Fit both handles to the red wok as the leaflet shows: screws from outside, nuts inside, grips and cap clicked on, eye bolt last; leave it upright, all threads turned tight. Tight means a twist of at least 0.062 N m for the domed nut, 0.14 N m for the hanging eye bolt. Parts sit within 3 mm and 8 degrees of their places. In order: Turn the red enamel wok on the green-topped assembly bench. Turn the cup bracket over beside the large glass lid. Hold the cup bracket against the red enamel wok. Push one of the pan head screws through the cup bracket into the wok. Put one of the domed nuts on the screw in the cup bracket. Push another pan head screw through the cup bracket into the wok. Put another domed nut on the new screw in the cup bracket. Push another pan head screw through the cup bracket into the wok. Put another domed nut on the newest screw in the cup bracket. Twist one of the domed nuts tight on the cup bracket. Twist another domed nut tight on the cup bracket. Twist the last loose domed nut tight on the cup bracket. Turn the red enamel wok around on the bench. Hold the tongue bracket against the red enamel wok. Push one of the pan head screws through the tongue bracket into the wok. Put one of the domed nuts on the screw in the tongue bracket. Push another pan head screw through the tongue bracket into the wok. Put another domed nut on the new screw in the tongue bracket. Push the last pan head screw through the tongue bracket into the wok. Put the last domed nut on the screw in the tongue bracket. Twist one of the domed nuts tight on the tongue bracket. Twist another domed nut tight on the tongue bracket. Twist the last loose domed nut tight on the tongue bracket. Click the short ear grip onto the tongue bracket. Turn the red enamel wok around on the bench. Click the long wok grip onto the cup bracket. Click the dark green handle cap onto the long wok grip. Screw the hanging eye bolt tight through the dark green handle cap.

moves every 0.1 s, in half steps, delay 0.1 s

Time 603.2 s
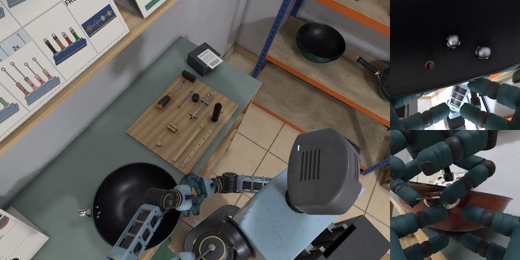C561 R508756323409469471475484596014t519485609i519515609m481515610r481485609e629747327 L522751319559577526490475596024t519520609i519480609m481487609r481513609e463686237

Lm500505500r500495500
Lm500505500r500495500
Lm500505500r500495500
Lt500498499i500504498m500502498r500498498
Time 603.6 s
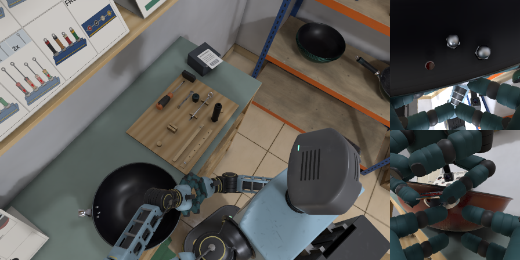C561 R508756323409469471475484596014t519485609i519515609m481515610r481485609e629747327 L522751319559577526490475596024t519520609i519479609m481492609r481508609e463686237

Lt500494496i500510494m500507493r500493493
Lt500490493i500515490m500512488r500488488
Lt500490494i500515490m500512489r500488489
Lm500512490r500488490
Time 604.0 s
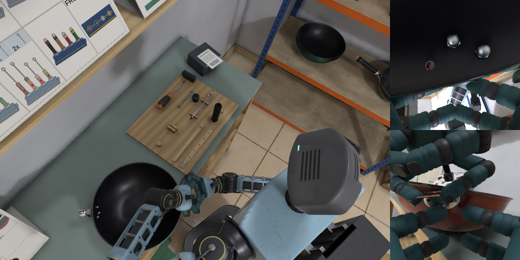C561 R509756323409469471475484596014t519485609i519515609m481515610r481485609e629747327 L522751319559577526490475596020t518518607i519482608m481495607r481505607e463686237

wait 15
R510500503 L502498500498498498500
R519502508 L502496502495498494500
R535504517 L500494504489494489500
R548500528 L500492506485494487500
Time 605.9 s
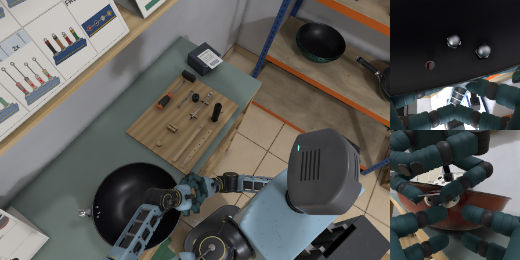C561 R510757324409469471475484596014t519485609i519515609m481515610r481485609e630747327 L522750319560576525489477597020t519518607i519482608m481495607r481505607e463686237

R560488531500494502500 L500492506483492485500
R564470527502486504500e557490543 L499492508481492482500
R565440513502474506500e557486567 L499490508481492482500
R562414499501462508500 L499490508481492484500
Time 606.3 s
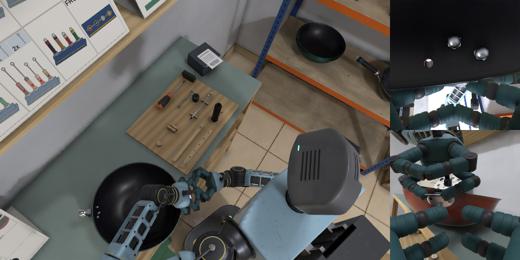C561 R519754329411469468472483594014t519485609i519515609m481515610r481485609e637746331 L522749320565573521483487598020t519518607i519482608m481495607r481505607e462686239

R557404493503452508500 L500492506485492487500
R549408492505446506500 L500494504487494489500
R534432501508442503500
R519454512512440499500
